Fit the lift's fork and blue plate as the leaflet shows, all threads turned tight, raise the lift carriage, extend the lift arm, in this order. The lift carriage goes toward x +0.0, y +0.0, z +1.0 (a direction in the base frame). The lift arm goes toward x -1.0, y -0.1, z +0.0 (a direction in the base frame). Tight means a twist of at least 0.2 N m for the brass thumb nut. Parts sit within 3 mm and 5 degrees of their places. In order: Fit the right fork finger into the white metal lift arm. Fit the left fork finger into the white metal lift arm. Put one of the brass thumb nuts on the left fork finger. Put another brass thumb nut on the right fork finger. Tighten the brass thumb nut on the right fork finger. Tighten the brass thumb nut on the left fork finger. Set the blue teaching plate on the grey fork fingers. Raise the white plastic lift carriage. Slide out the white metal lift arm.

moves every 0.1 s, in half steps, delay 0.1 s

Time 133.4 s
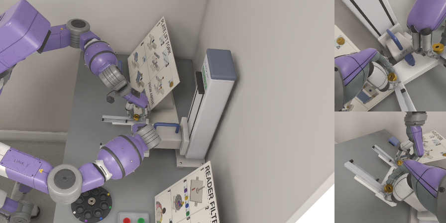C549 R509779446500600500478500598023t515528624i523565625m506565625r490540566e459733376 L507779481500600499401500489022t515473624i524436626m506435625r490460566e442734545

R499498503500446500500t502523492i499489496m500490495r500500497 L500500500502446499500t502481494i498509497m500508496r500500497
R500498500498506501500t504534485i498485494m500486493 L500500500503504501500t503478493i498509497m500508496
R500498500496564500500t503530488i498487495m500490496r500500497e486500424 L501500502503564501500t503479493m500509497r500500497
R500498500496600500500t503528489i498487496m499490496r500500497 L501500502501600502500t503477492i499509497m500510496r500500497
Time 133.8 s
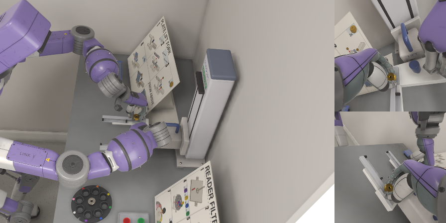C549 R509779446499600501457499590016t515530624i524562625m506561623r490540563e462733388 L507779480500600500406500467017t515470624i523439625m506437624r490460564e447736538

R498498501499612498500t503526491m499491497 L501500502500610500500m500509496r500500497e453488563
R501498502502606499500t503521492i498490497m499493497r500500497 L501500502500606500500t501480493i499508497m500508497r500500497
R501498502502598499500t503518494i499492497m500495498r500501497 L501500502500600500500t500482494i499506498m499506497r500500497e478480527
R499498503502592499500t503514496i499495498m500497499 L501500502498594501500t500485495i499506498m499506498
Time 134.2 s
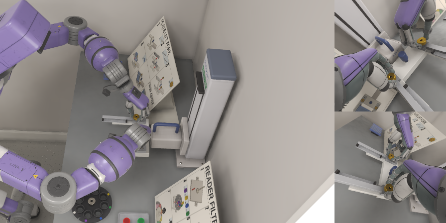C549 R509779446499600499531501595017t514530624i523562625m506561624r490540560e456732368 L507779481500600501408500540017t515470624i524439625m506437624r490460560e439734549

R499498503499590498500t502511497i499496499m500499500r500501497 L503500501498592501500i499506498r500499498
R501498502500592500500t503510497i499496499r500501498 L503500503498592501500t500486496r500499498
R501498502499598498500t503511497i499495499m500497499 L503500501498598501500i499506498
R501500504499604498500t503514496i499493498m500495498r500501499 L503500501498606501500t499486496m500506498r500499499
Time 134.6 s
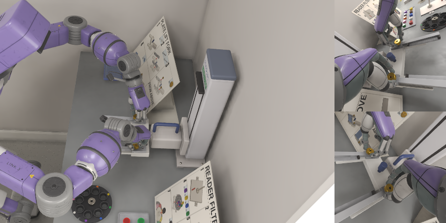C549 R509779446499600500582501557018t514530624i523563625m506562624r490542557e455727364 L507779481500600501451499587018t516470624i524438625m506437625r490459557e439734549

R501500504499612498500t504516496i499492498m500494498 L503500501500614500500
R501498504499618498500t504517495 L503500501500620500500
R501498504497604499500t503511497i499495499m500496499 L502500499498606501500t499491498i499504499m500504499e561476396
R501498504497558499500t501502500i500499500m500499500 L502498499498560501500t500498500i500501500m500501500
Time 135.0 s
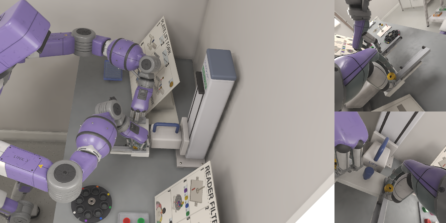C549 R509779446500600501598500482017t514530624i523563625m506562624r490543556e460728376 L507779481500600501528499596018t516470624i524438625m506437625r490458557e449736534

R501498502497504499500t500499500i500501500m500501500 L502498499500504500500t500501500i500499500m500499500
R501498502498448501500t501499500i500502500m500502500e489490459 L502500499500448500500t500501500i500499500m500499500
R501500502498406501500t501498500i500502500 L502500499500406500500t499502500i500498500m500498500
R500500500500388500500t501498500i500503500m500502500 L500500500498390501500t500502500i500498500m500497500e437500599
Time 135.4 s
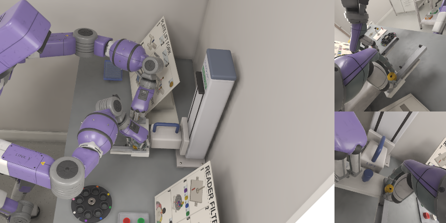C549 R509779446500600500600500491022t513527624i523564625m506564625r490543556e461728379 L508779481500600501520499598021t516472624i524435625m506435625r490458557e451733531

R499500498500388500500t500496500i500504500m500504500 L498498501497388499500t500504500i500497500m500496500
R501500497500394500500e481488454 L498498501497394499500
R503500497500402500500t501498500i500503500m500503500r500498505 L499498498497402499500i500497500m500497500r500501504
R503498497503408501500m501502500r500497506 L499500498497408499500t499502500r500501505
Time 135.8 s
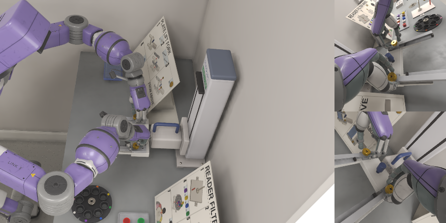C549 R509779447500600499579501562029t514524624i523568625m506568625r490543556e456727366 L507779481500600501447499585029t516475624i524432625m506432625r490458557e440732548

R503500497503410501500r500498507 L499500498497412499500r500502506e490514508
R502500499503410501500t501504500i500497500m501498501r500500506 L500500500497410499500t499496500i500503500m501503500r500501506e502532493
R502502499500406500500t501505500i500495500m500496501 L503502501500404500500t500495500i500504500m501504500
R500500500500396500500t500505500 L503500501500396500500t500495500i500504500m500504500
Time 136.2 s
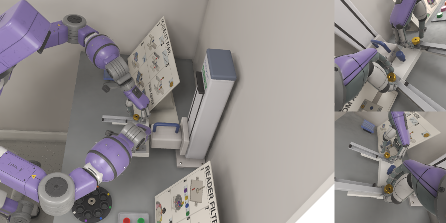C549 R509779446500600500527500596028t515525624i523568625m507568625r490540565e456729366 L507779481500600500407500537028t515475624i524432625m506432625r490460564e438733550

R500502500500390500500t500502500i500498500r500500501 L502500499500390500500t500496500i500504500m500505500
R501500502500392500500t501509498i500496499m500495498r500500499 L502500499500392500500t501492498i499503499m500503499
R499500503500426500500t502523492i499489496m499489495r500500497e520488593 L500500500502424499500t502480493i499508497m500508496r500499498e540502447
R499498503498468501500t503534485i498484494m499485492 Lt504474490i498510496m499510495r500500497
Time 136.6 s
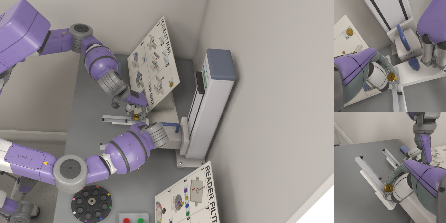C549 R509779446500600501455500589020t516528624i523564625m506563625r490541565e462733384 L507779481500600499406500465020t513471624i523437625m506437625r490460566e445736540

R498498501498492501500t502531487i498487495m499489495r500500497 Lt505474490i499510497
Ri498486496m500490496r500500497 L503498501t506472489i498512496m499511495r500500497
Rt502527489i498487496m500491497 Lr500500497
Rt502524491i499489496m500493497r500500497 Lt505475490i498511496m500509496
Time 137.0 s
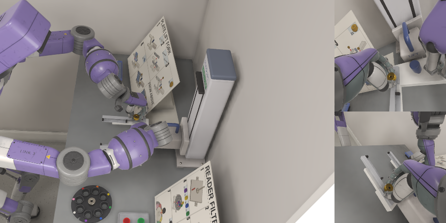C549 R509779446500600501449499586016t516531624i523563625m506561624r490541561e463732390 L507779481501600500409501459016t513469623i523438624m506438624r490460562e447736537

R499498503497498499500t501520493i499491497m500494498 L503498501501496502500t505477491i499509497m500508497r500500497
R499500503497500499500t501516495i499493498m500496498r500501497 L503498501501498502500t505479492m500507497
R498500501497538499500t500513496i499495498m500497499 L503498501500536500500t505480494i499508498m500506498r500499497
R500500500497584499500t500511497i499496499m500498500r500501498 L503498501500582500500t505481494i499507498
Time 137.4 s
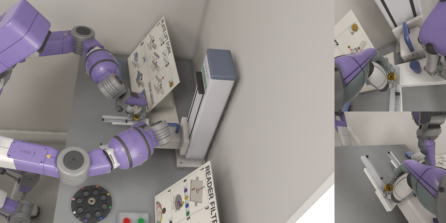C549 R509779446500600500450500587017t516530624i523563625m506561624r490541558e463731390 L507779481500600500409500459017t513469623i524438624m506438624r490460558e448736537

R500500500500608500500t500509498i500497499m501500500r500501498e469496383 L503498501500608500500t504482494m500505498e452490565
R500500500502610499500t501513497i499495499m500497499 L502500499501612502500t502484495i499506498m500504498r500499499
R499500503502600499500t502517495i499493498m500495498r500501499 L502500499498604501500e469484537
R499498503502592499500t502518495m500494498 L502498499498594501500t502484495i499507498r500499499
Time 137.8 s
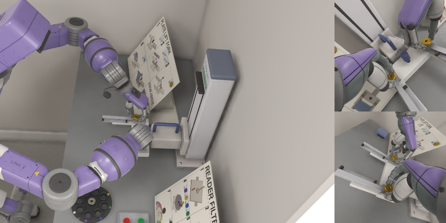C549 R509779446500600499521501598018t514529624i524563625m506562624r490542556e457731370 L507779481500600501405499530017t514469624i523437625m506438624r490458557e440734548

R499500503502588499500t503517495 L503498501497588499500t502482494i499508498m500506498r500499499
R499500503502590499500t503516495e497498493 L502498499498590501500t502480493i499509497
R501500502502592499500t504515496i499494499e503526507 L502498499498592501500t502478492i498511496m500508497
R501500502500600500500i499495499m499495498 L502500499500598500500t502478493i498511497
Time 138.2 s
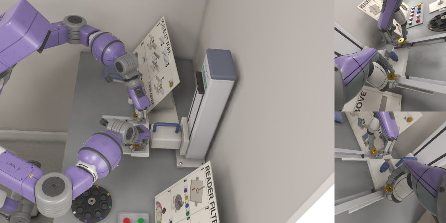C549 R509779446500600499575500567018t513529624i523562625m506562624r490543556e455726364 L507779481500600501442500581017t514469624i524437625m506438624r490457556e438734550

R501500504500610500500t504514496 L500498500500608500500
R501500504500618500500t504513497m500496499 L500498500500616500500t502479493m500507498e562496415
R501500504498618501500t504512497i500496499e532494591 L500500500501618502500t501481494i499511497m500507498
R501498504497592499500t502506499i500498500m500498500 L499498498501592502500t500490498i500505499m500503499
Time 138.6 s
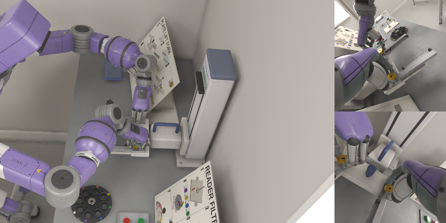C549 R509779446499600501600501496018t514529624i523563625m506562625r490543556e458730372 L508779481501600500515500599017t515469624i523436625m506438625r490457556e447735538

Rt500501500i500501500m499500500 L499498498501544502500t499500500i499500500m500500499
R501500502497486499500t500499500m499501500 L500500500503486501500t500501500i499499500m500499500e494494513
R501500502498432501500t501499500i500502500 L498500501503432501500i499498500m500498500
R501500497499400503500t501498499i500503500m500501499e475492422 L499500503501398502500t500501500i500498500m500498500
